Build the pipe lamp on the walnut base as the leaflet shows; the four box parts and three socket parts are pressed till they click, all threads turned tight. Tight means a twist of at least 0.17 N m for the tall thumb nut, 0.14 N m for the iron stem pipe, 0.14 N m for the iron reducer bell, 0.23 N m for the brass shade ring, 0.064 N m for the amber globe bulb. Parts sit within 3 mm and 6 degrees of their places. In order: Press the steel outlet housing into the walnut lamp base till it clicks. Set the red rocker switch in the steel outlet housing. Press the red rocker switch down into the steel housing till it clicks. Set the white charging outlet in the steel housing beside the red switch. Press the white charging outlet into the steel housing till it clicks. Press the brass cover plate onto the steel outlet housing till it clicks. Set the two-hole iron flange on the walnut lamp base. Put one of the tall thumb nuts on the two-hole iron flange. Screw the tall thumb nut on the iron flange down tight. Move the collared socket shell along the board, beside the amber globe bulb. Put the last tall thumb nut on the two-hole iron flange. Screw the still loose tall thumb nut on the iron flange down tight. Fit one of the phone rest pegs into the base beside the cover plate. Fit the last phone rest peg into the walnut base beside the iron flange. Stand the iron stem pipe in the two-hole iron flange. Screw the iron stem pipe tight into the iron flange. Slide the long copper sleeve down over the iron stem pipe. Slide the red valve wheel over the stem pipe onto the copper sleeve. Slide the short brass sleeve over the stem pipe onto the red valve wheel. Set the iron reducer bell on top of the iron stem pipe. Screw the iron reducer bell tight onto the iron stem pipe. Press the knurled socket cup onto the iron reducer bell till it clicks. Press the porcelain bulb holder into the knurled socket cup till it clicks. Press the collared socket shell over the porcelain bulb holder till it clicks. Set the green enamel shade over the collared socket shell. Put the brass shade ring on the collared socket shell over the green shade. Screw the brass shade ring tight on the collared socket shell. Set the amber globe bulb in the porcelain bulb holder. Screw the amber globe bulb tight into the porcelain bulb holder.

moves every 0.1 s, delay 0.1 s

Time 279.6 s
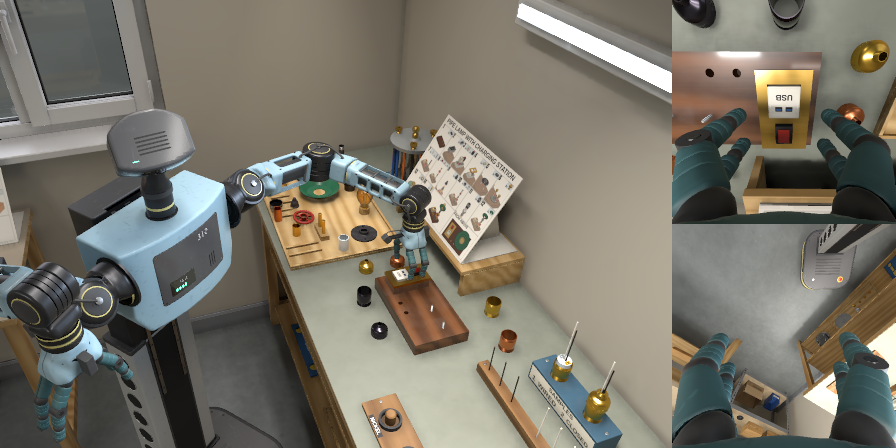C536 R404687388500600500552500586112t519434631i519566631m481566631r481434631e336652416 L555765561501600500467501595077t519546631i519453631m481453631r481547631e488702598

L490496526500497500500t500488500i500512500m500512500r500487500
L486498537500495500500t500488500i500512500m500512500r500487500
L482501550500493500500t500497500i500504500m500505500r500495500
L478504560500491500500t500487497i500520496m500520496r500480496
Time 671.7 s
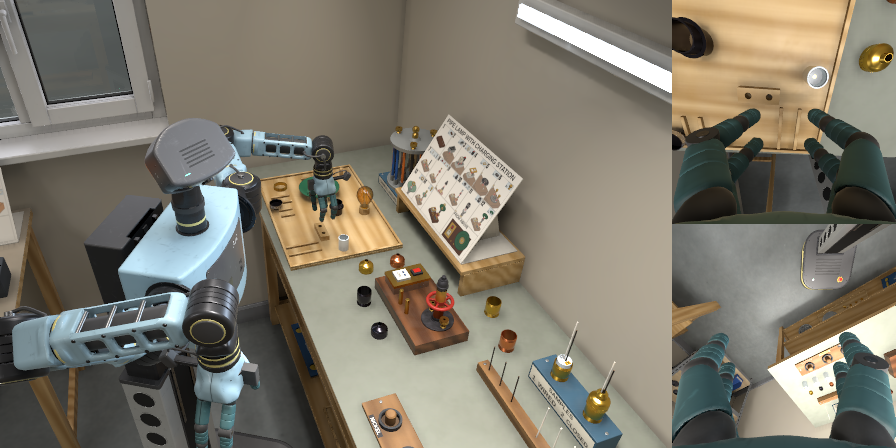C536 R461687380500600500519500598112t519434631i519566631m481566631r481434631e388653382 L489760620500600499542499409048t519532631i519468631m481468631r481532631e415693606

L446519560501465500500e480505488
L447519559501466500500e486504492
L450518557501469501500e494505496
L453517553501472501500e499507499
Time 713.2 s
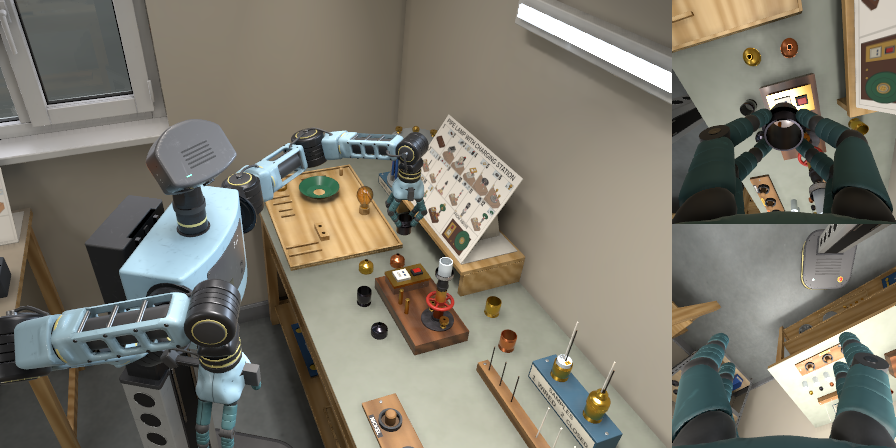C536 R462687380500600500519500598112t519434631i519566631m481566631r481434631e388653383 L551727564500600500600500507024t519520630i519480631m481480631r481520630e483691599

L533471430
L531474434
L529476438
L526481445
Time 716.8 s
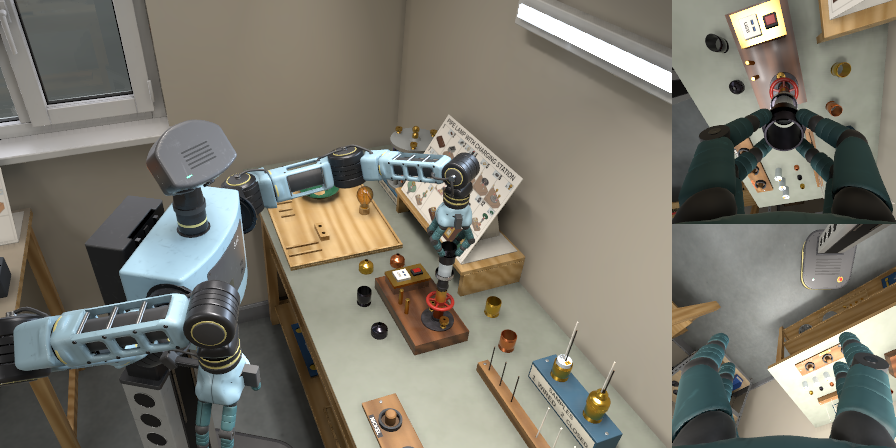C536 R462687380500600500519500598112t519434631i519566631m481566631r481434631e388653383 L572719524500600500600500507024t519520630i519480631m481480630r481520630e508685562

L498500501
L498501501
L498502501
L499503501
L499504501
L499505501
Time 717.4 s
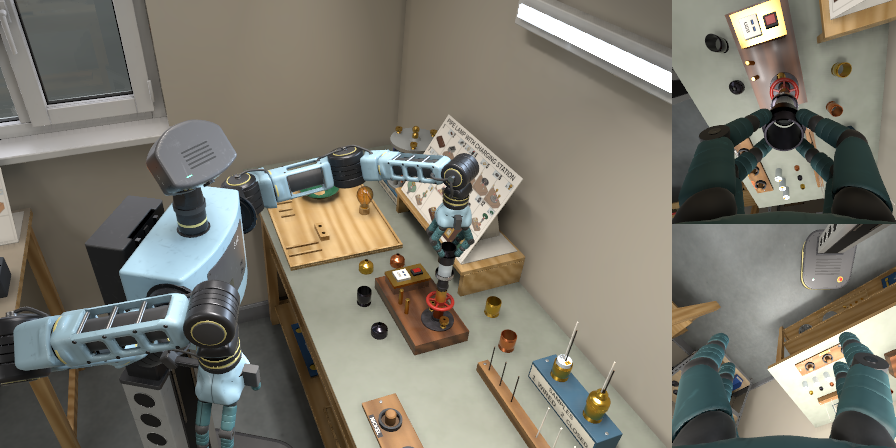C536 R462687380500600500519500598112t519434631i519566631m481566631r481434631e388653383 L571720524500600500600500507024t519520630i519480631m481480630r481520630e508685563

L499506501
L498507501
L498507500
L498507500
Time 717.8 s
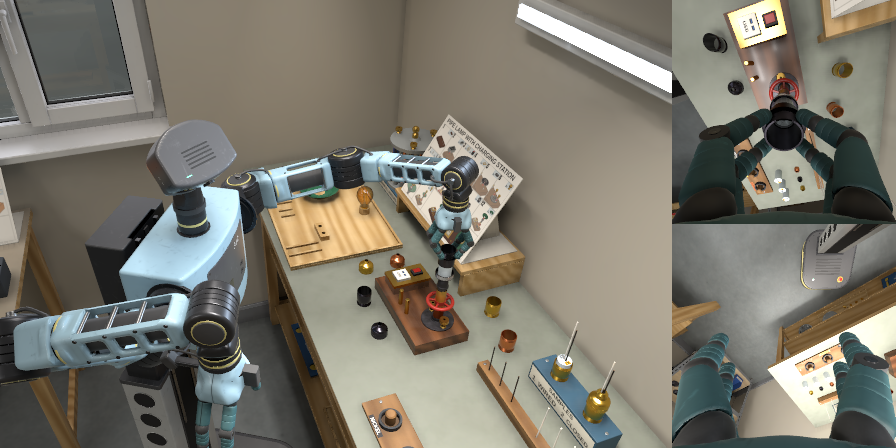C536 R462687380500600500519500598112t519434631i519566631m481566631r481434631e388653383 L571722524500600500600500507024t519520630i519480631m481480630r481520630e508686563

L499506500
L499506501
L499507501
L499507501
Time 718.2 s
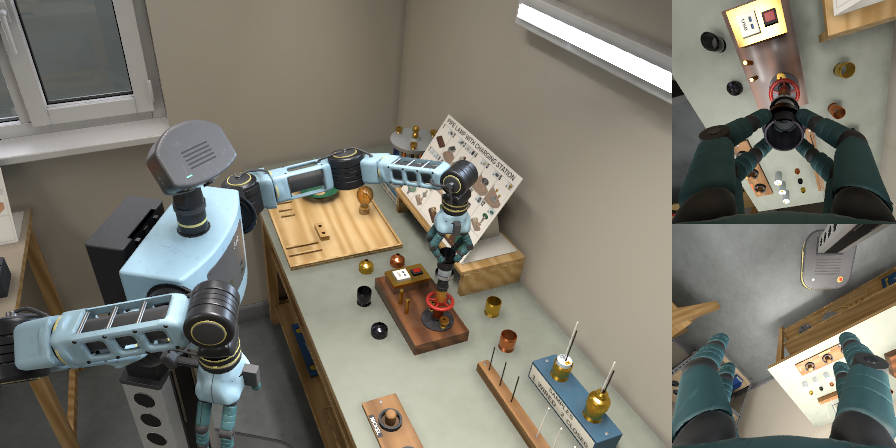C536 R462687380500600500519500598112t519434631i519566631m481566631r481434631e388653383 L571724524500600500600500507024t519520630i519480631m481480630r481520630e508687564

L499507501
L499507501
L498507501
L498507501
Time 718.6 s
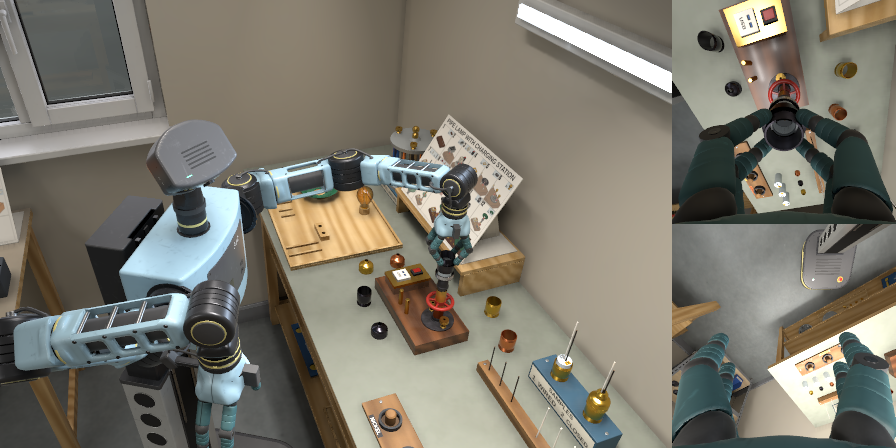C536 R462687380500600500519500598112t519434631i519566631m481566631r481434631e388653383 L571727524500600500600500507024t519520630i519480631m481480630r481520630e508688564

L498507501
L499507501
L499507501
L499499501t500488496i500519493m500518493r500481493
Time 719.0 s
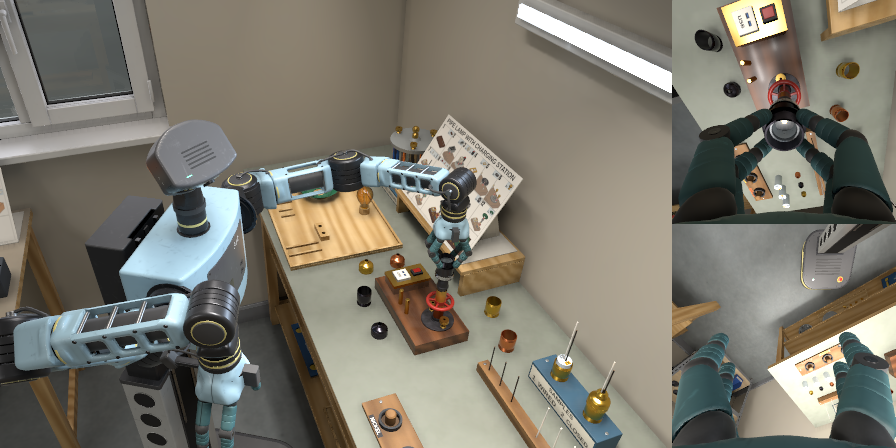C536 R462687380500600500519500598112t519434631i519566631m481566631r481434631e388653383 L571729524500600500600500507024t519520630i519480631m481480630r481521631e508689565

hold
hold
hold
Lt499488496
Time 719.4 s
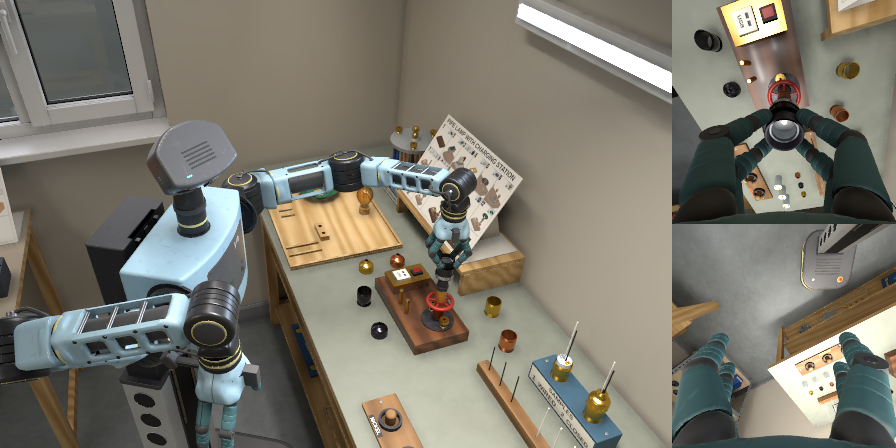C536 R462687380500600500519500598112t519434631i519566631m481566631r481434631e388653383 L571729524500600500600500507024t519520630i519480631m481480630r481521631e508689565

hold
Lt499491497i500516494m500515494r500485494
L499502501
L499504501
L499506501m500515495
L499505500
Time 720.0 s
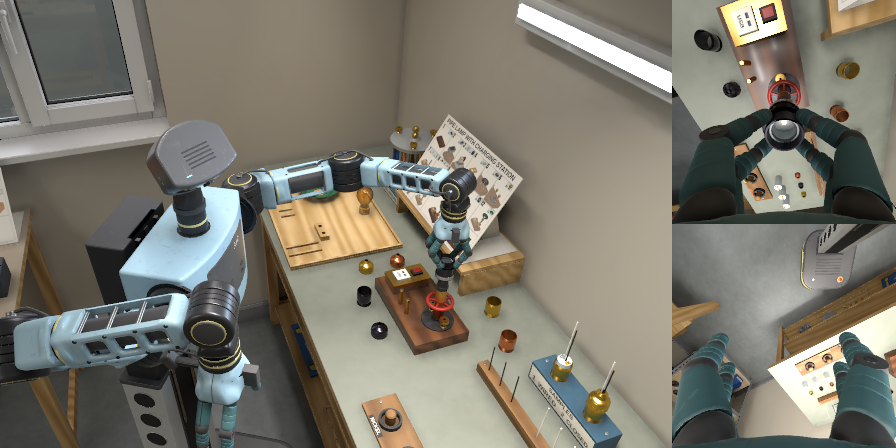C536 R462687380500600500519500598112t519434631i519566631m481566631r481434631e388653383 L571730524500600500600500507024t519520630i519480631m481480630r481521630e508689565

L498504500
hold
hold
L499500501
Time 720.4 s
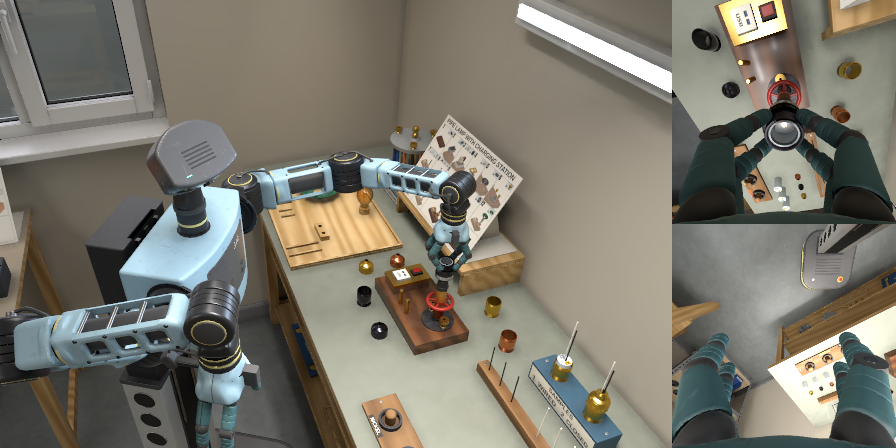C536 R462687380500600500519500598112t519434631i519566631m481566631r481434631e388653383 L571731524500600500600500507024t519520630i519480631m481480630r481521630e508690565

Lt499489497i500518494m500516494r500483494
Lt499488496i500520492m500519493r500480493
Lt499491497i500516494m500515494r500484494
Lt499490497i500517494
L499501501t499484494i500526488m500525489r500474489
L499503501t499480492i500531484m500530485r500469485
L499504501t499479491i500532483m500531484r500468484
L499505501t499478489i500536479m500535480r500464480
L499507501t499475487i500540475m500539476r500460476
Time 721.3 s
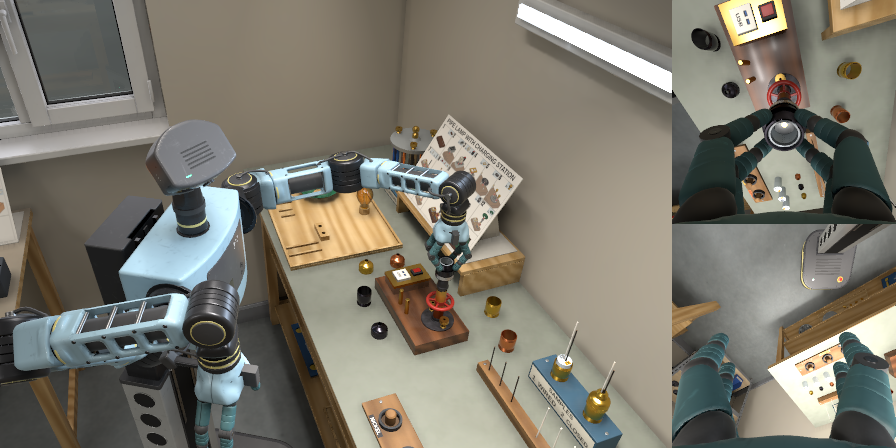C536 R462687380500600500519500598112t519434631i519566631m481566631r481434631e388653383 L571731524500600500600500507022t519518629i519480631m481480630r481520630e508690565

L499508501t499474487i500542473m500541474r500458474
L499510501t499475487
L499511501r500458473
L500512501
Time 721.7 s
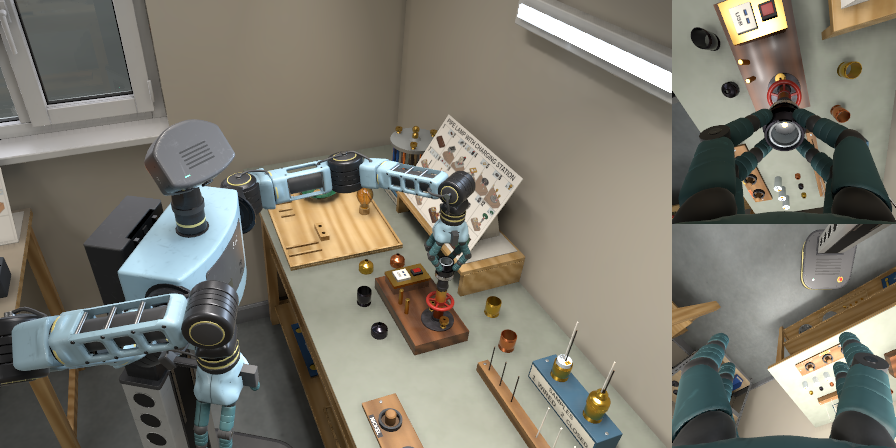C536 R461687380500600500519500598112t519434631i519566631m481566631r481434631e388653383 L571731524501600499600499507020t520516629i519480630m481481630r481521631e508690565

L500513501
L500514501
L500516501
L501501501500500500500
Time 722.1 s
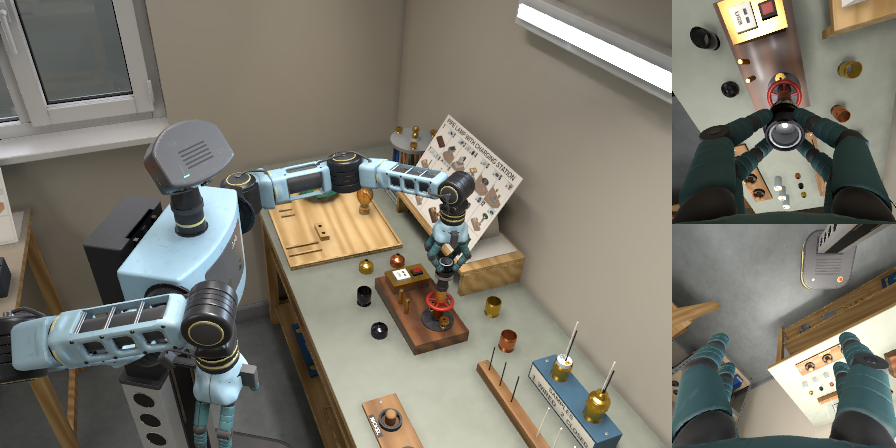C536 R461687380500600500519500598112t519434631i519566631m481566631r481434631e388653382 L571732524501600499600499507019t520516629i519481630m481481630r481521631e508690565

hold
L501501501
L500501501501500500500
hold
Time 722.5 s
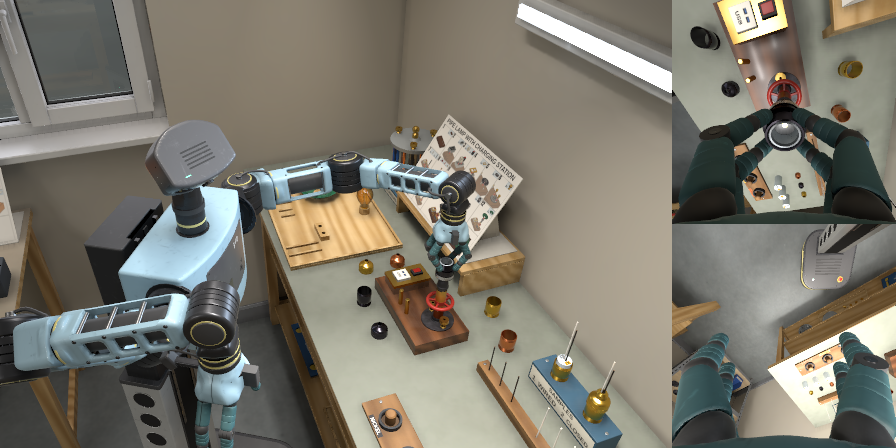C536 R462687380500600500519500598112t519434631i519566631m481566631r481434631e388653383 L571731524500600498600500507019t520516628i519480630m481481631r481521631e508690565

hold
L499500501500500500500
hold
hold
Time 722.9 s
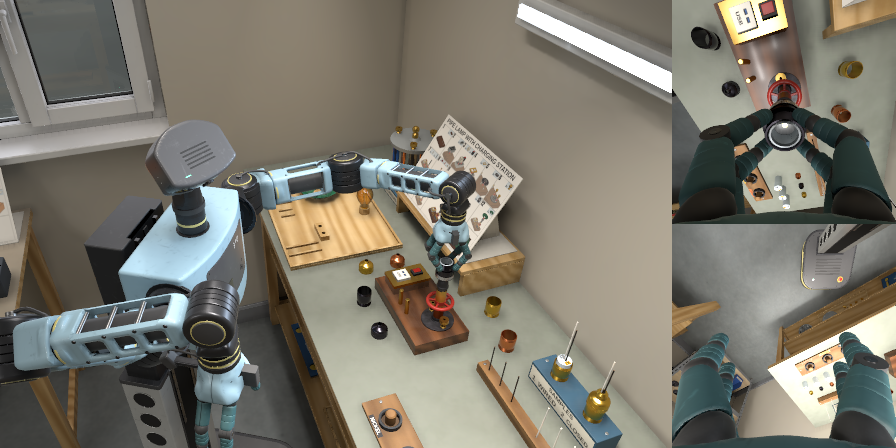C536 R462687380500600500519500598112t519434631i519566631m481566631r481434631e388653383 L571731524500600499600500507019t520516628i519480630m481481631r481521631e508690565

hold
L499499501500500500500
hold
hold
hold
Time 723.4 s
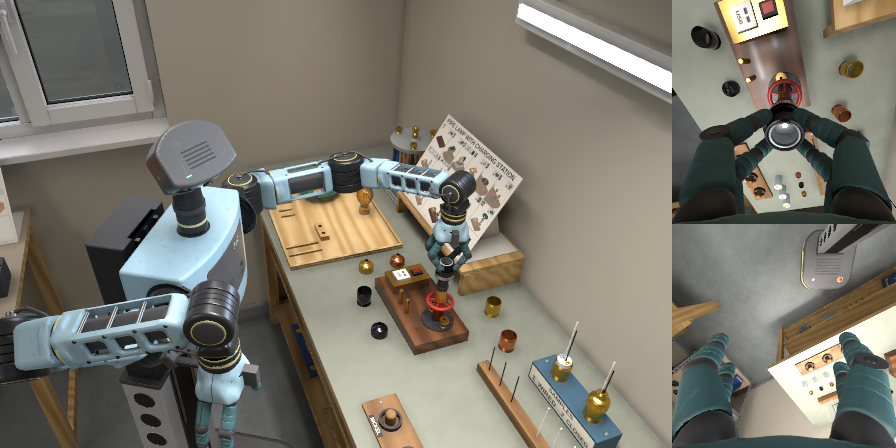C536 R462687380500600500519500598112t519434631i519566631m481566631r481434631e388653383 L571731524499600498600501507019t520516628i519480630m481481631r481521631e508690565

hold
L499500500t499480490i500537478m500536478r500462478
L499501501502500499500t499492497i500521491m500520491r500478491
Lt499506501i500500499m500500499r500498499
Lt499510503i500494501m500493501r500505501
Lt499510503i500492501m500492501r500506501
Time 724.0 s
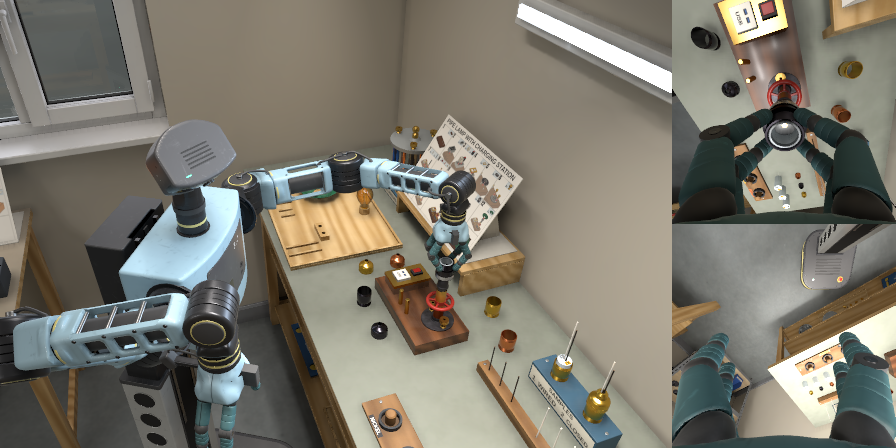C536 R462687380500600500519500598112t519434631i519566631m481566631r481434631e388653383 L571731524500600499600500507022t520519629i519480630m481481630r481521630e508690565

Lt498510503i500492501m500491501r500506501
Lt499503500i500497500m500496500r500503500
Lm500499500r500501500
Lt500498499m500501500
Lr500499500
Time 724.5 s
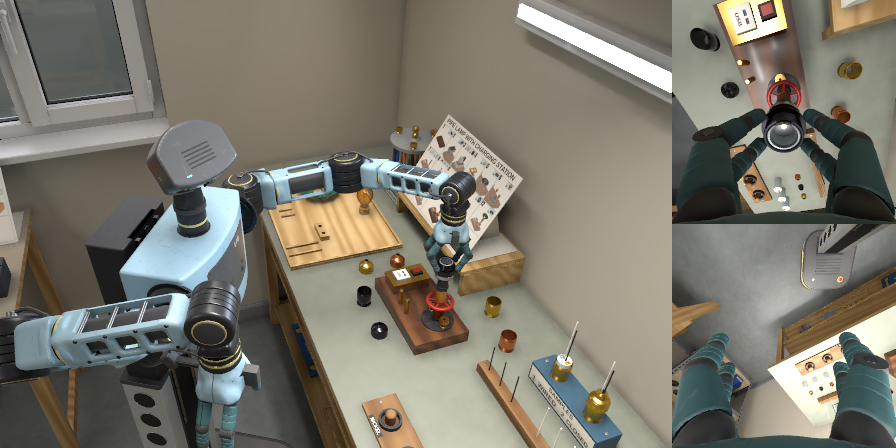C536 R462687380500600500519500598112t519434631i519566631m481566631r481434631e388653383 L571732524500600499600500507037t519527631i519473631m481473631r481527631e508690565

L499496500
L499490500
L499482500
L499475501
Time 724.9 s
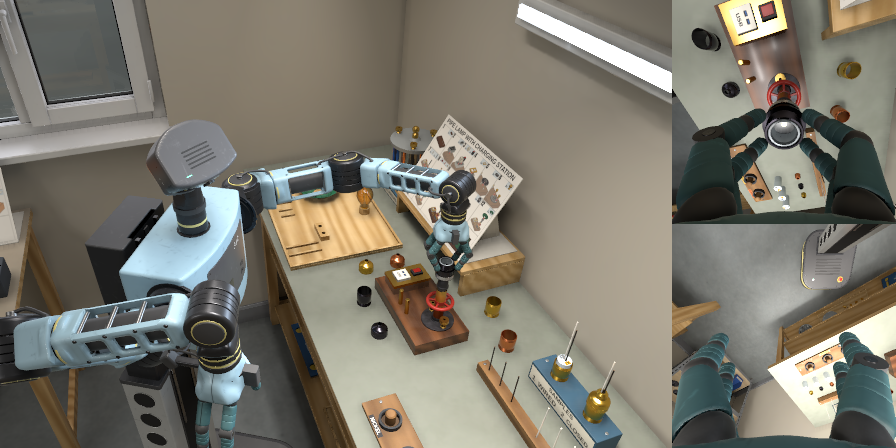C536 R462687380500600500519500598112t519434631i519566631m481566631r481434631e388653383 L572729524500600500600500507036t519526631i519474631m481474631r481526631e508689565

L499473501
L498475501
L498482500
hold
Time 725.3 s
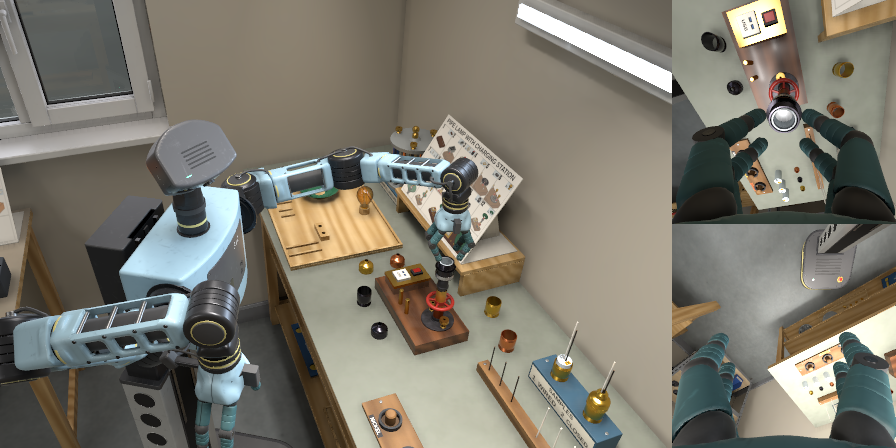C536 R462687380500600500519500598112t519434631i519566631m481566631r481434631e388653383 L571721524500600499600500507036t519526631i519474631m481474631r481526631e508686563

L499496501
hold
hold
hold
B499501498
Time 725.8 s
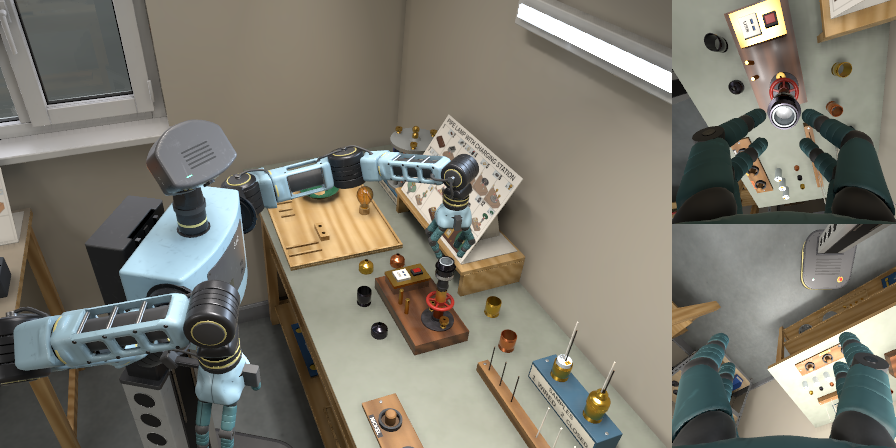C536 R462687380500600500519500598112t519434631i519566631m481566631r481434631e388653383 L571720524500600499600500507036t519526631i519474631m481474631r481526631e508685563

B494509490
B485521476
L497499503500500500500 B476534461
B471542453
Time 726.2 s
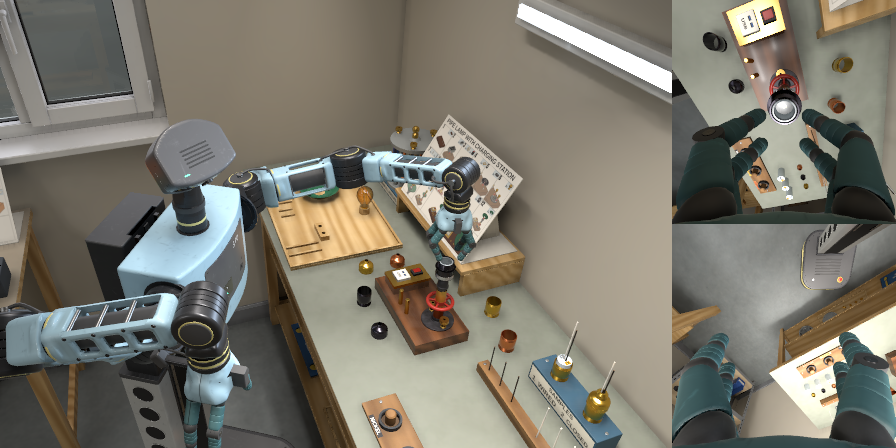C536 R455688382499600501524499597112t519434631i519566631m481566631r481434631e383653388 L571721521500600500600500502036t519526631i519474631m481474631r481526631e508685564

B470543453
B474536460
B483524472
hold
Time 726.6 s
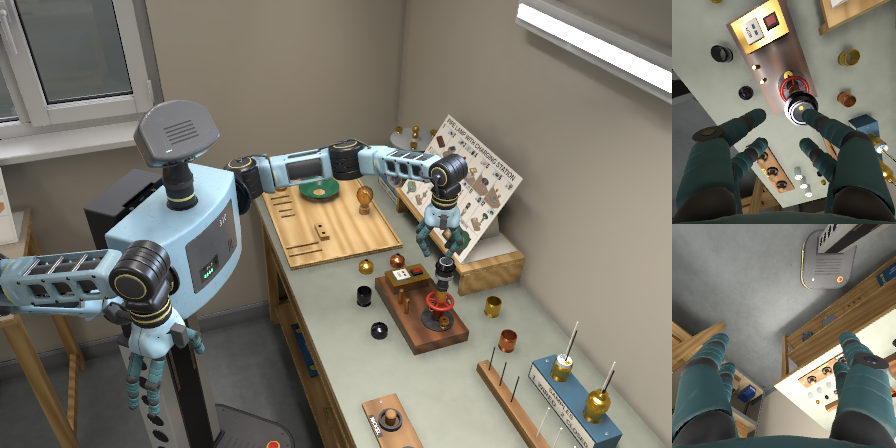C536 R431686401500600499537500593112t519434631i519566631m481566631r481434631e360653415 L564720523500600499599500489036t519526631i519474631m481474631r481526631e510685570

hold
R502503493
hold
hold
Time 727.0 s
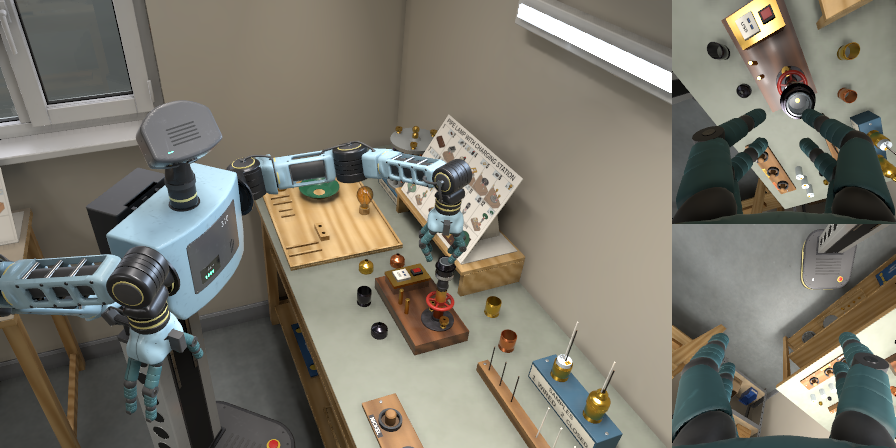C536 R433688397500600501537499593112t519434631i519566631m481566631r481434631e360653415 L566721519500600500599501489036t519526631i519474631m481474631r481526631e510685570

hold
hold
hold
hold
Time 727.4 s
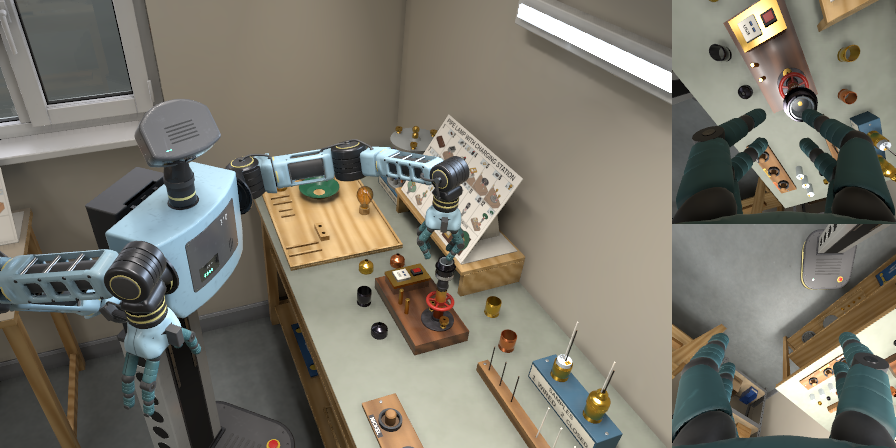C536 R432687400500600500537500593112t519434631i519566631m481566631r481434631e360653415 L565720521500600500599500489036t519526631i519474631m481474631r481526631e510685570

hold
hold
hold
hold
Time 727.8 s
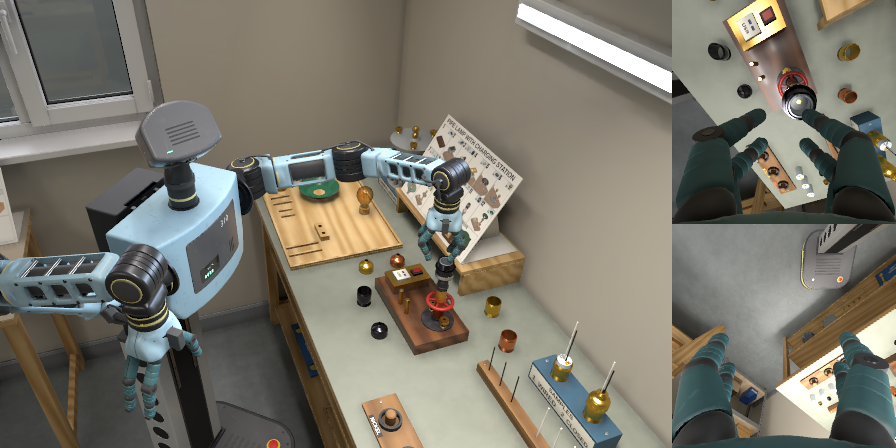C536 R432687399500600500537500593112t519434631i519566631m481566631r481434631e360653415 L565720521500600500599500489036t519526631i519474631m481474631r481526631e510685570

L496500509500501500500t500493500i500507500m500507500r500493500
L492501517500502500500t500497500i500505499m500505499r500495499
L486501530500503500500t500488496i500520494m500520493r500480493
L481501541500505500500t500496500i500504500m500505500r500495500
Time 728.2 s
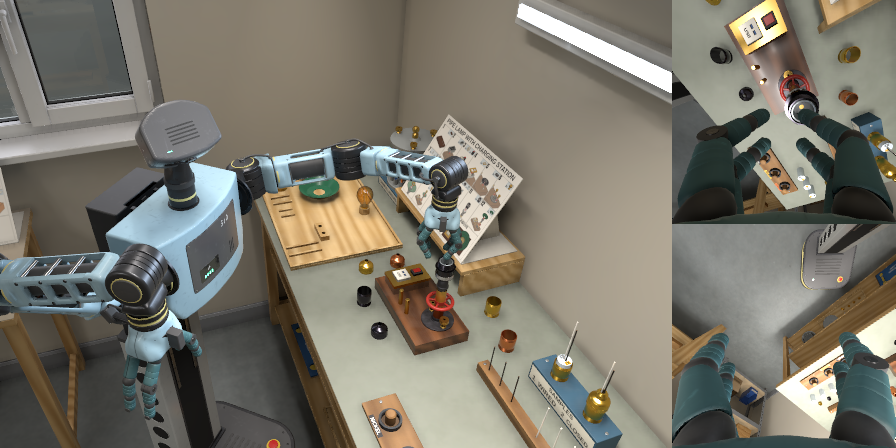C536 R432687399500600500537500593112t519434631i519566631m481566631r481434631e360653415 L564721524500600500599500487027t519522631i519478630m481478631r481521631e510686573

L476502554500507500500t500497501i500502501m500502501r500498501
L472504564500508501500t500500502i500498503m500498503r500503503
L469508571500510501500t500496499i500506499m500506499r500494499
L467513575500511501500t500484493i500524489m500524489r500476489
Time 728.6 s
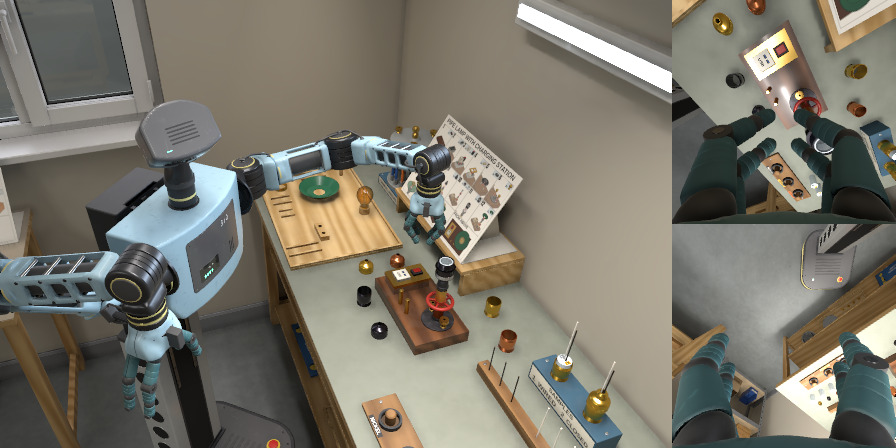C536 R432687399500600500537500593112t519434631i519566631m481566631r481434631e360653415 L557722541501600500598499480017t519517631i519484631m481484631r481516631e505688590

L466517577501512503500t500495498i500508497m500508497r500492497
L466519577502512506500t500503502i500494502m500494502r500506502
L466520577503512508500
L466520577504513509500i500491504
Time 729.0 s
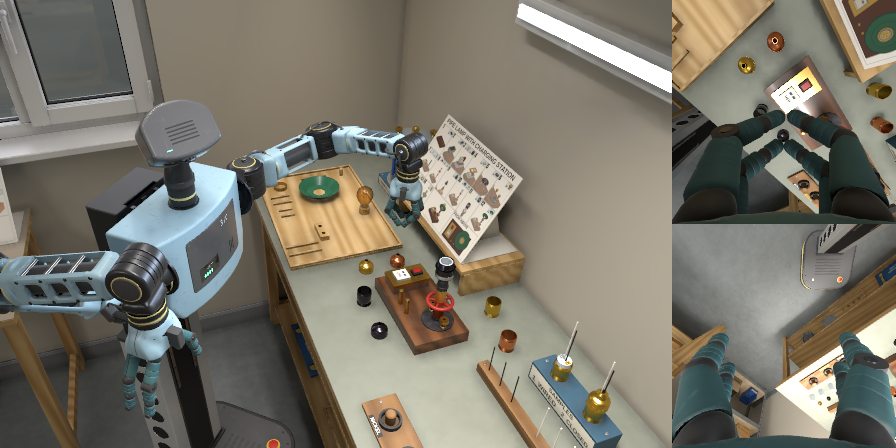C536 R432687399500600500537500593112t519434631i519566631m481566631r481434631e360653415 L546727566498600500594502467005t519512629i519491628m481490629r481510629e492692611

L466520577504513509500
L466520577504513509500m500498501r500502501
L466520577505513509500
L465520576505514508500
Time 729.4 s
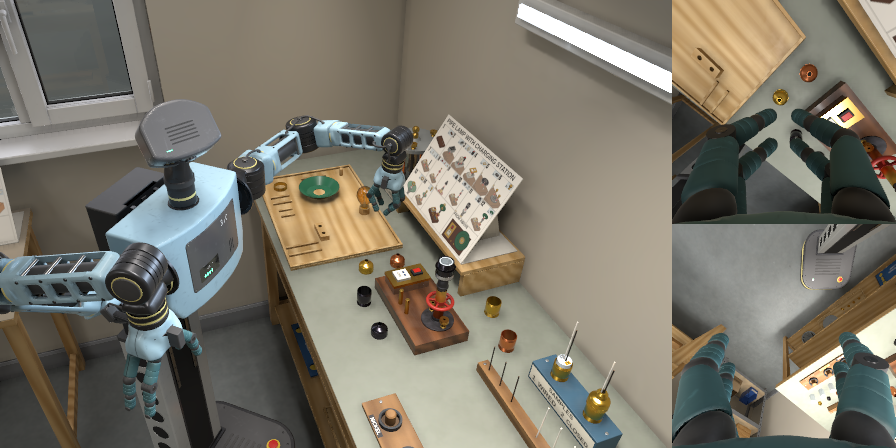C536 R432687399500600500537500593112t519434631i519566631m481566631r481434631e360653415 L534735594488599506587514453014t519515631i519485631m481485631r481515631e473693625

L465520576506514508500
L465520576506514508500e459501515
L466520576506513507500
L466521576506513507500
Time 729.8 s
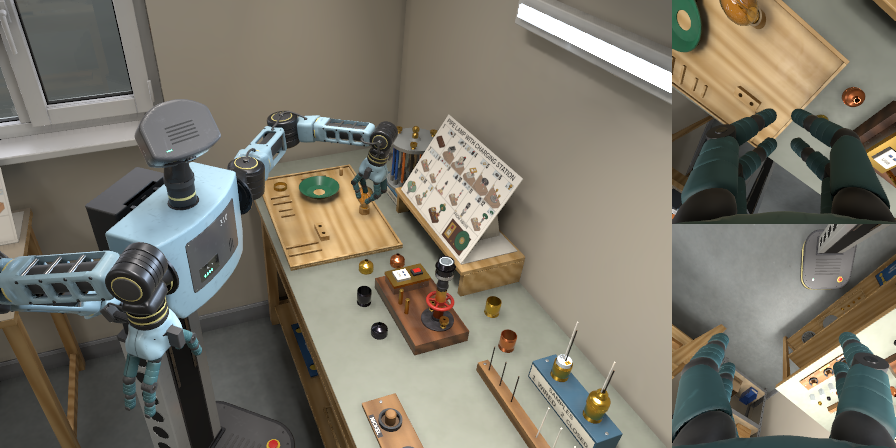C536 R432687399500600500537500593112t519434631i519566631m481566631r481434631e360653415 L522742620481597514577524441014t519515631i519485631m481484631r481516631e459693630

L466521576506513507500
L466520577507513507500
L466520576507513506500
L467521575507512505500e477497502
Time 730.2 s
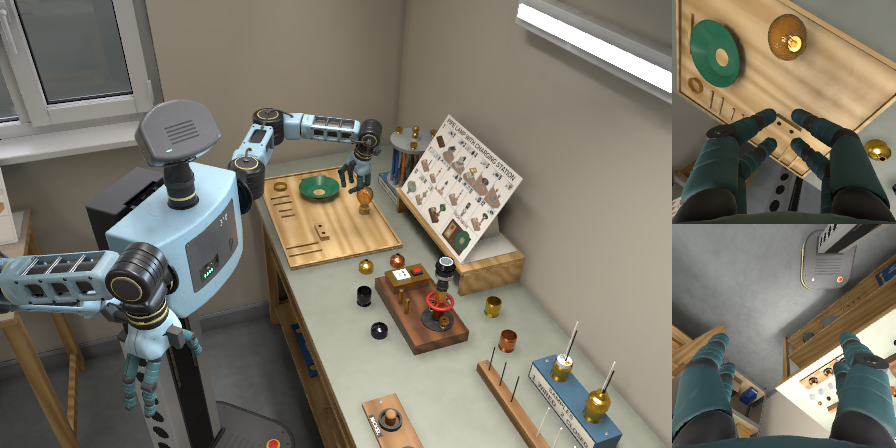C536 R432687399500600500537500593112t519434631i519566631m481566631r481434631e360653415 L511749645476594523566533432014t519515631i519485631m481484631r481516631e448691631

L468524570508511505500
L472529562508510505500
L478536547508509505500
L485542532508508505500
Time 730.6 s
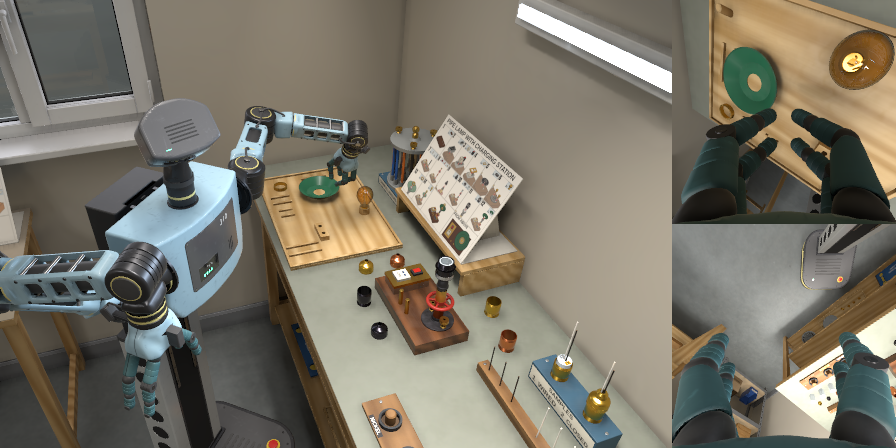C536 R431687399500600500537500593112t519434631i519566631m481566631r481434631e360653415 L503757664474591532556541429014t519515631i519485631m481484631r481516631e444691632

L492542518508506505500
L496539510508505505500e514505499
L498531505
L499523502504502502500
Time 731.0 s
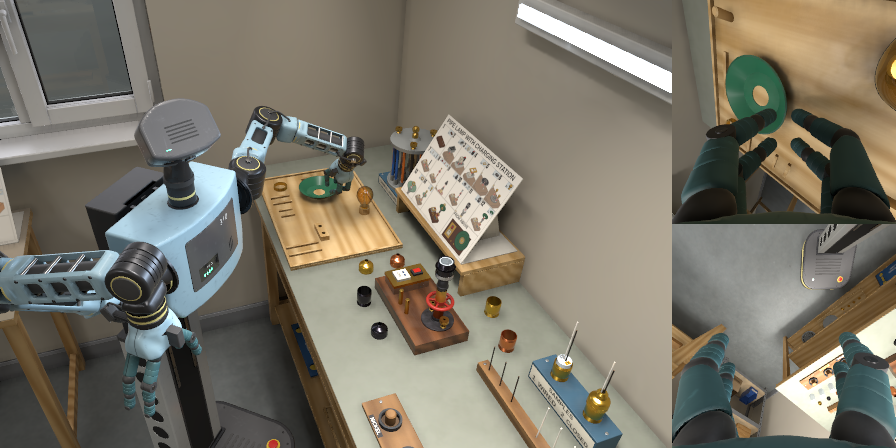C536 R432687399500600500537500593112t519434631i519566631m481566631r481434631e360653415 L500770671471586541549551429014t519515631i519485631m481484631r481516631e447691631

L499513500
hold
hold
L499500500
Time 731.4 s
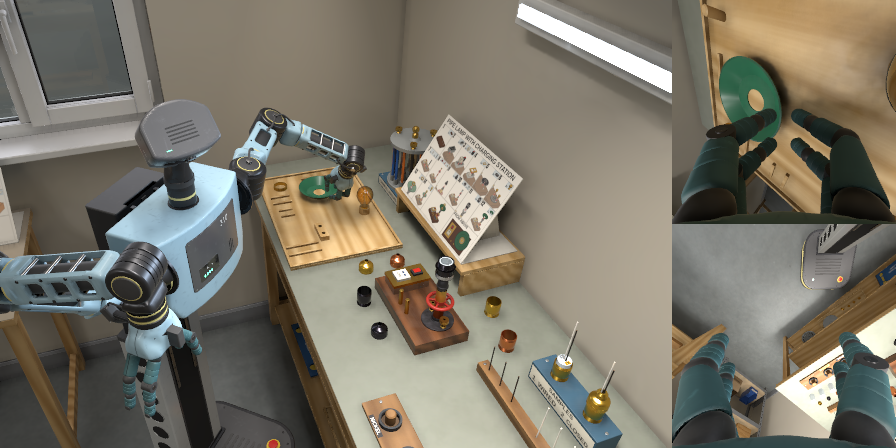C536 R432687399500600500537500593112t519434631i519566631m481566631r481434631e360653415 L500775671470585544547553430014t519515631i519485631m481484631r481516631e450693631

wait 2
L497505505
L493511510
L489518516
L487521519
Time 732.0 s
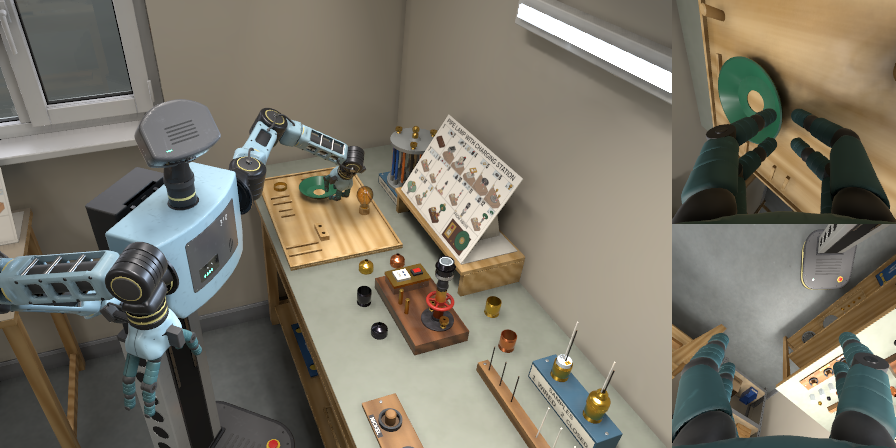C536 R432687399500600500537500593112t519434631i519566631m481566631r481434631e360653415 L498777674470585544547553429014t519515631i519485631m481484631r481516631e451693631

L488520519
L491516516
L493511511
L496506506
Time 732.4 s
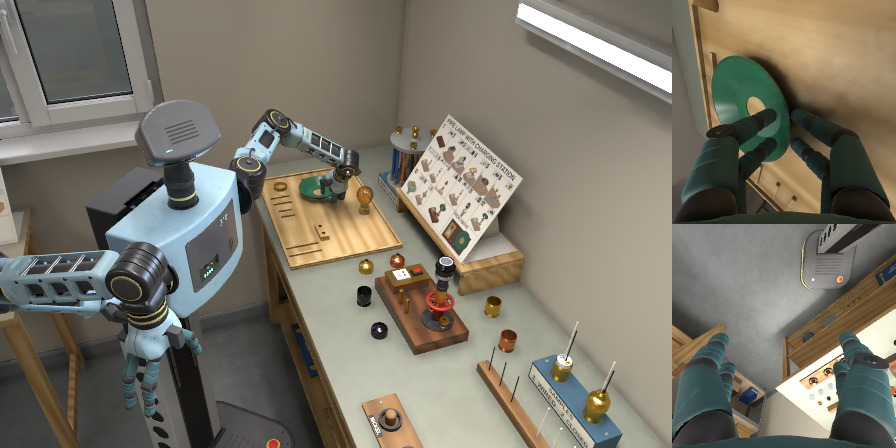C536 R432687400500600500537500593112t519434631i519566631m481566631r481434631e360653415 L495784680470585544547553430014t519515631i519485631m481484631r481516631e453694631

hold
hold
hold
hold
hold
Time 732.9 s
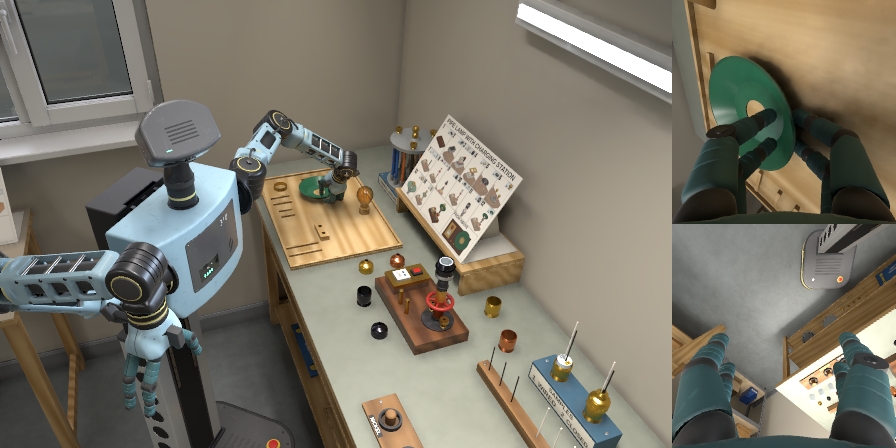C536 R432687399500600500537500593112t519434631i519566631m481566631r481434631e360653415 L494785681470585544547553429014t519515631i519485631m481484631r481516631e454694631

L499499499
L500499498
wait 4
Lt500496500i500505500m500505500r500495500
hold
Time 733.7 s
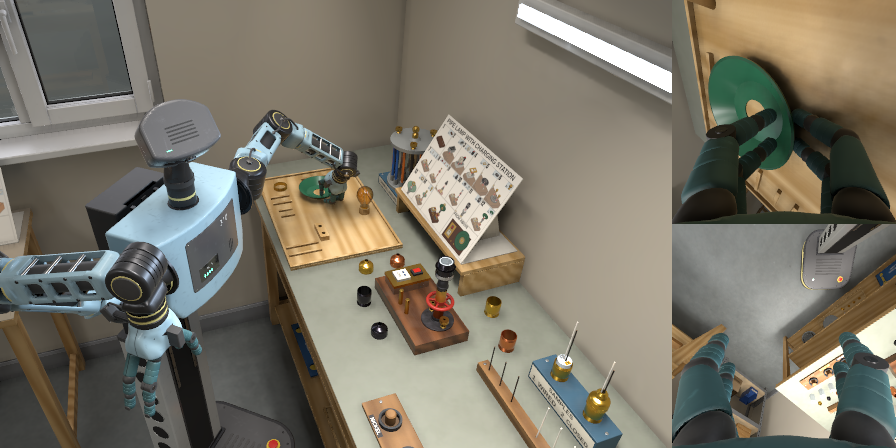C536 R432687399500600500537500593112t519434631i519566631m481566631r481434631e360653415 L494785680470585544547553429013t519514631i519485631m481485631r481515631e454694631

Lt500495500i500506500m500505500r500495500
Lt500495500i500506500m500505500r500495500
Lt500495500i500505500m500505500r500495500
Lt500499500i500506500m500505500r500494500
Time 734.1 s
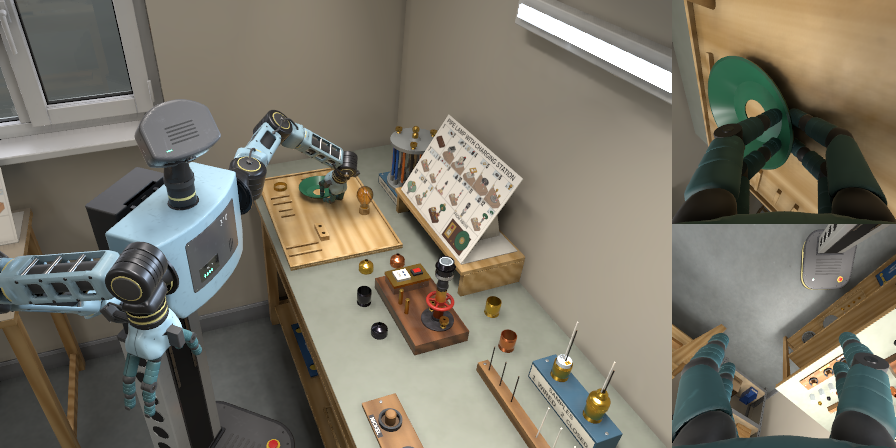C536 R432687399500600500537500593112t519434631i519566631m481566631r481434631e360653415 L494785680470585544547553429001t519509631i519492631m481491631r481509631e454694631

Lt500499499i500502499m500501499r500498499
Lt500487493i500521488m500519489r500480489
Lt500474484i500536472m500535474r500464473
Lt500468477i500543459m500542461r500456459
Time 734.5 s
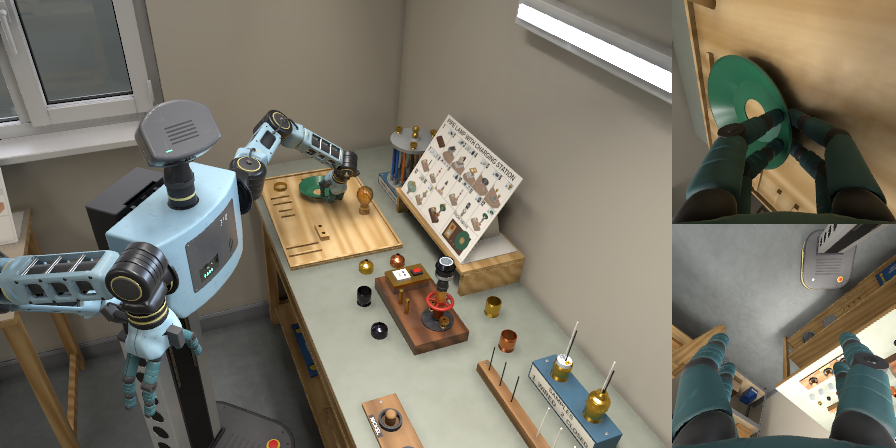C536 R432687399500600500537500593112t519434631i519566631m481566631r481434631e360653415 L494785680470585544547553430000t519507630i519495630m481494630r481507631e454694631

L499496499502500501500m500541462
L500491498505500503500i500541461m500540463r500458460
L501483498510500506500
L501474497515500509500
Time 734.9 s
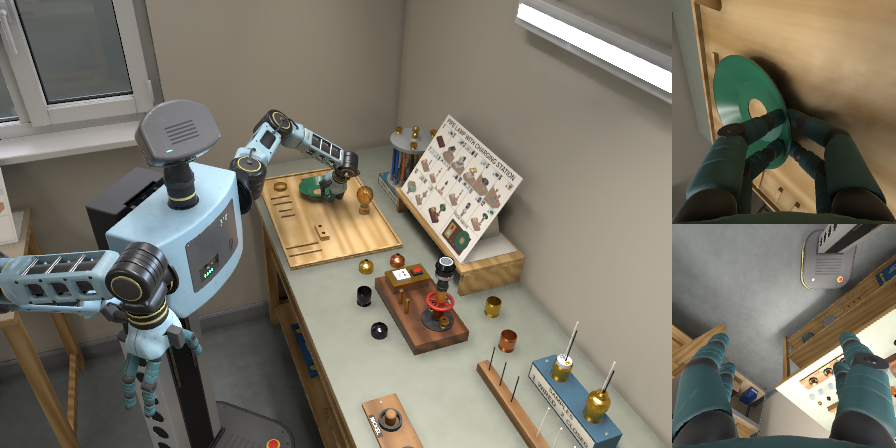C536 R432687400500600500537500593112t519434631i519566631m481566631r481434631e360653415 L494783680468582548546558432000t519506629i519495630m481495629r481506630e454694631

L501464498518500511500e503499500
L500454498520500513500
L500445496517503511500t499472480m500541462r500459461
L500438492511508507500
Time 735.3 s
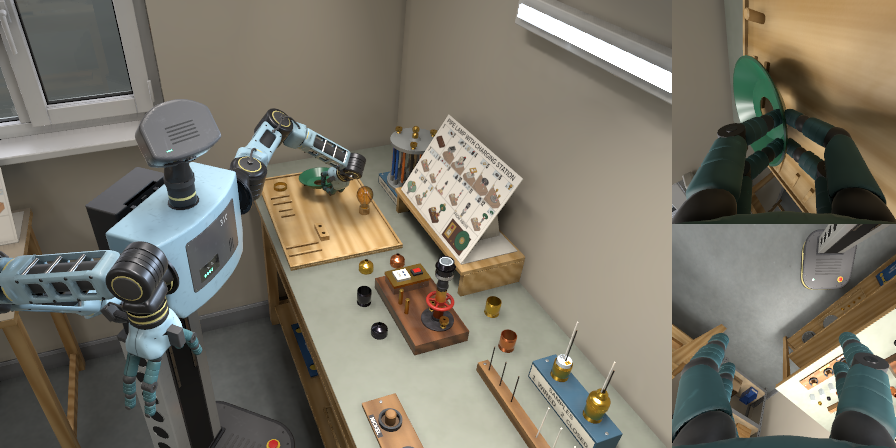C536 R432687400500600500537500593112t519434631i519566631m481566631r481434631e360653415 L495769680459566563537575445000t519506629i519495630m481495630r481505630e454692631

L507440484505514503500e470485502
L519448475502517501500e479489501
L531460467501519501500e492495500
L539470461501520501500e503499500
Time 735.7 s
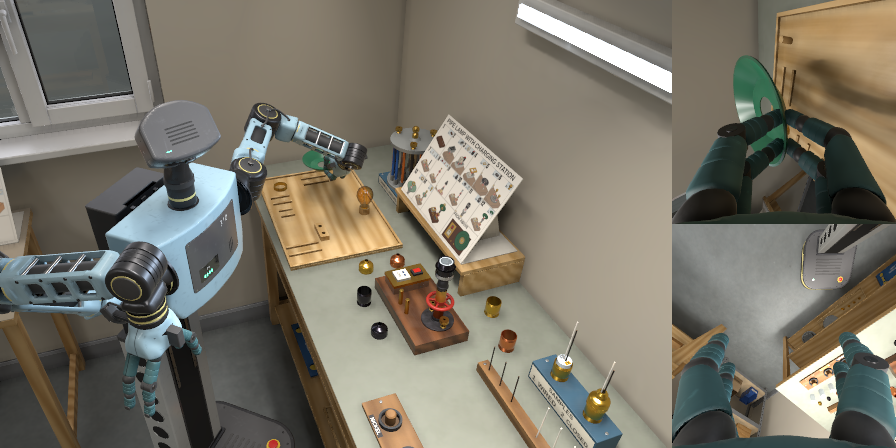C536 R431687399500600500537500593112t519434631i519566631m481566631r481434631e360653415 L500751673469562572525578443000t519506629i519495630m481495630r481505630e446688631

L542477458501522501500e507502500
L541479455501522500500
L538480454501522500500
L536479453500523500500
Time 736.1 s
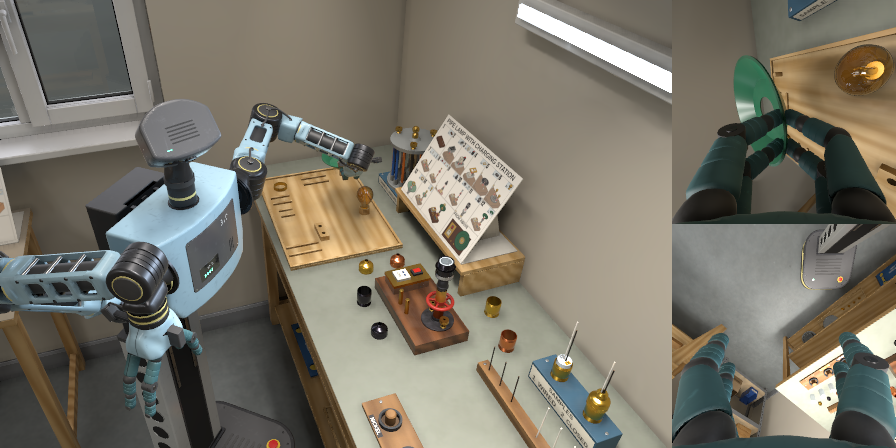C536 R432687399500600500537500593112t519434631i519566631m481566631r481434631e360653415 L513745661486562577512579439000t519506629i519495630m481495630r481505630e448689631

L534479453500524500500
L532479452500524500500
L530479452501524500500
L528479451501524500500
